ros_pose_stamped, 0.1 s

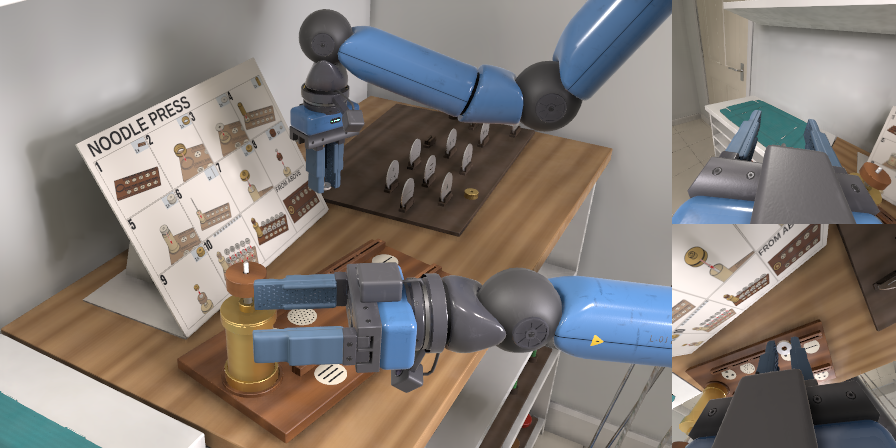R 584 -175 146, 0 0 -100, -67 -74 0, 21. L 533 336 270, 96 26 0, 26 -96 0, 63. Base. Camera 384 842 670, 15 -85 -50, -98 -18 1
right_pose: {position: {x: 0.5835, y: -0.1749, z: 0.1462}, orientation: {x: 0.933, y: -0.359, z: 0.002, w: 0.001}}
right_gripper: {position: 0.0207}
left_pose: {position: {x: 0.5325, y: 0.3365, z: 0.2695}, orientation: {x: -0.700, y: -0.094, z: -0.702, w: 0.094}}
left_gripper: {position: 0.0629}
base: {forward: 0.0000, left: 0.0000, turn_left: 0.000}

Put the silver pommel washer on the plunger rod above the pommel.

right_pose: {position: {x: 0.5920, y: -0.1157, z: 0.1620}, orientation: {x: 0.935, y: -0.356, z: 0.002, w: 0.000}}
right_gripper: {position: 0.0098}
left_pose: {position: {x: 0.5325, y: 0.3363, z: 0.2695}, orientation: {x: -0.700, y: -0.093, z: -0.702, w: 0.094}}
base: {forward: -0.0001, left: 0.0000, turn_left: 0.000}
